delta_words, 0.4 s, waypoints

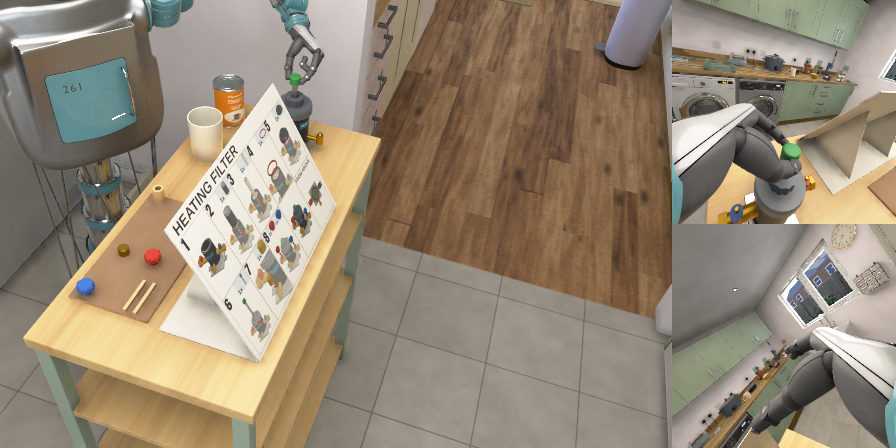R -671 600 938, 99 6 -11, -10 -14 -98, 96, tips 15 -12 123, 21 106 124, 4 106 125. L -27 913 1434, -33 60 -73, -91 0 42, 13, tips 16 -27 124, 16 -65 125, 7 -45 63. Base. Camera 1126, 6 70 71, 100 -8 0

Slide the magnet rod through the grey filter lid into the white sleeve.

L down 34 tipaway 0 close 13t502488497i501512496m500500500
